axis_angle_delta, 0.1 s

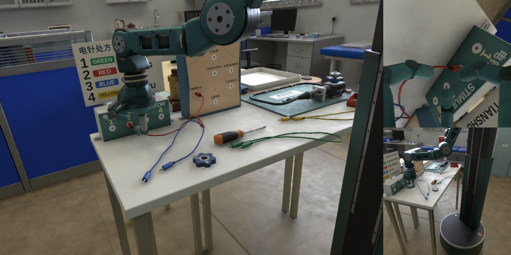R 484 -240 64, 33 -47 -82, 47 -67 58, 36, tips 0 -29 138, 22 13 137, -21 12 137. Base. Camera 230 482 348, 11 -92 -39, -99 -9 -7

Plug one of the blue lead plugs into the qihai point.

position: -1.8 2.2 0.5; rotation: -0.14 -0.11 0.98 8.1; gripper: 2.8; thumb: 0.0 0.7 -0.1; index: -0.3 -0.2 0.0; middle: 0.2 -0.1 0.0
base: 0.0 0.0 0.0
